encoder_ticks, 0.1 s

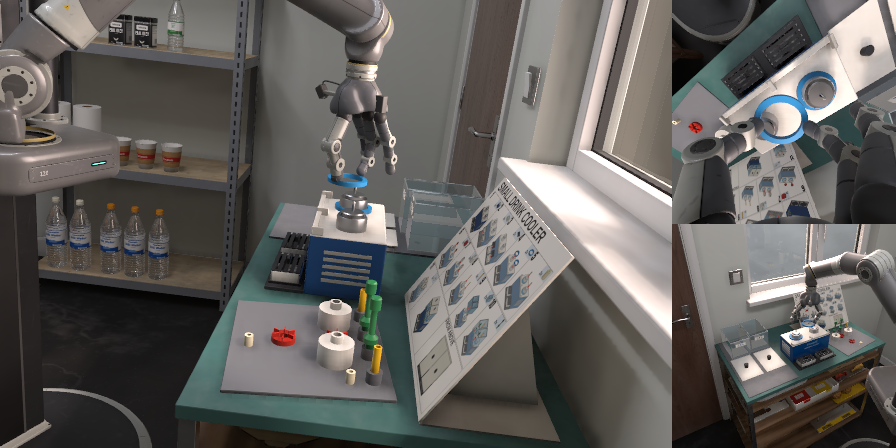R joints -50 37 -28 79 -4 79 -79, 592 338 231, 0 2 -100, 24 97 2, 53, tips 0 -40 176, 30 94 176, 0 36 178, -30 95 176. Torso joints 730. Base. Camera 1107 -781 507, -41 86 -31, 88 46 11
1474,2472,1728,2952,2006,2953,1150,53,0,-40,176,30,94,176,0,36,178,-30,95,176,730,0,0,2048

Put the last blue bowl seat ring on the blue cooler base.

1521,2499,1722,2940,2028,2939,1116,37,0,-33,174,30,94,176,0,24,175,-30,94,176,729,0,0,2048
